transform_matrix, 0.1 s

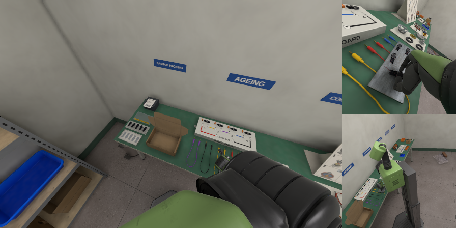R 131 -467 21, 10 -5 -99, -61 -79 -2, 7, tips 17 31 106, 18 63 107, 7 44 68, -10 41 61. Base. Camera 119 -34 857, 57 -28 -77, -44 -90 0
matrix: 0.788 -0.607 0.101 0.131 -0.606 -0.794 -0.050 -0.467 0.110 -0.022 -0.994 0.021; gripper: 0.007; thumb: 0.017 0.031 0.106; index: 0.018 0.063 0.107; middle: 0.007 0.044 0.068; ring: -0.010 0.041 0.061
base: 0.000 0.000 0.000

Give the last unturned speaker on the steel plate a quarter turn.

matrix: 0.820 -0.561 0.114 0.130 -0.562 -0.827 -0.030 -0.468 0.111 -0.040 -0.993 0.022; gripper: 0.005; thumb: 0.018 0.033 0.105; index: 0.018 0.061 0.106; middle: 0.007 0.044 0.069
